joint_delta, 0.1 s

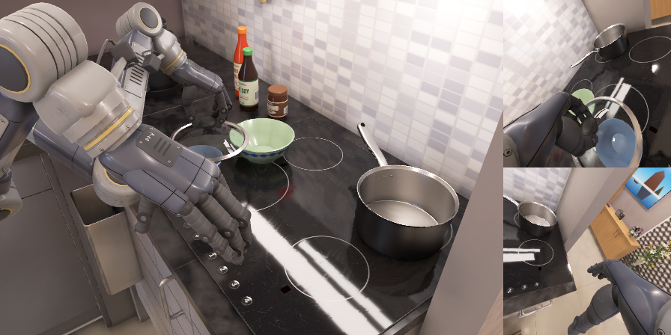R joints -62 74 42 88 -59 -98 -6, 521 16 249, 0 0 -100, 100 0 0, 96, tips 15 -12 123, 21 106 124, 4 106 125, -13 107 122, -28 104 102. L joints 0 58 63 112 -26 -111 -61, 401 452 138, 0 -1 -100, -96 -29 0, 32, tips 15 -23 124, 21 -70 126, 3 -70 126, -12 -62 122, -28 -64 109. Torso joints 624. Camera 663 -298 576, -18 79 -58, 98 20 -2

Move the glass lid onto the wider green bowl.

R499497501502501501500500 L526536487401477579548485t503468489i499521494m501512496r500500500 T502
